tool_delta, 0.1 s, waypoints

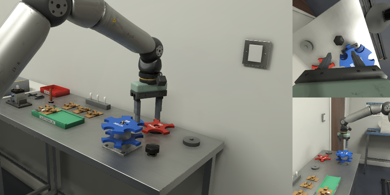R 19 338 906, 0 100 0, -88 0 -48, 65. Base. Camera 465, 1 29 96, 100 -4 0

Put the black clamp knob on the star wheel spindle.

R524492517500500453500 B500501500
